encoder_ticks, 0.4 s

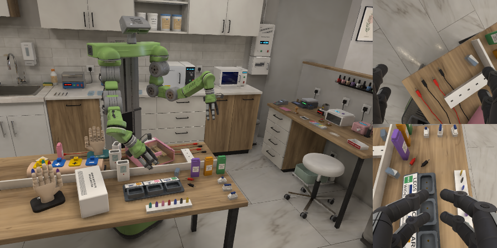R joints 29 43 39 14 79 -118 46, 679 -342 205, 29 56 -78, 87 -49 -3, 14, tips 19 -15 147, 18 15 147, -18 15 147, -18 -15 147. L joints 12 -13 91 50 123 146 -132, 542 283 260, 26 2 -96, 45 -89 10, 126, tips 18 74 147, 18 -74 147, -18 -74 147, -18 74 147. Torso joints 746. Base. Camera 1493 -997 836, -63 68 -38, 72 69 5
2374,2540,2492,2212,2950,705,2567,14,19,-15,147,18,15,147,-18,15,147,-18,-15,147,2181,1901,3080,2612,3452,3710,548,126,18,74,147,18,-74,147,-18,-74,147,-18,74,147,746,0,0,2048

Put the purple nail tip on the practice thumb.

2374,2537,2496,2212,2952,703,2569,15,19,-15,147,18,15,147,-18,15,147,-18,-15,147,2181,1898,3082,2614,3452,3710,547,126,18,74,147,18,-74,147,-18,-74,147,-18,74,147,746,58,-5,2039
